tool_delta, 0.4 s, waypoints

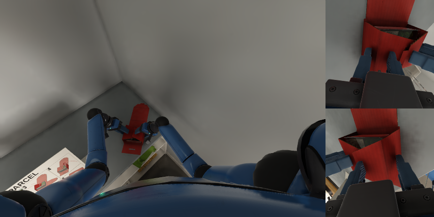R -136 837 338, -59 80 8, 80 60 -10, 61. L -245 836 351, 52 85 -6, 85 -52 -10, 32. Base. Camera 1753, 0 85 53, 100 0 0

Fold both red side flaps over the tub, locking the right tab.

R501510496491500500497 L500498500495500500499 B500500500
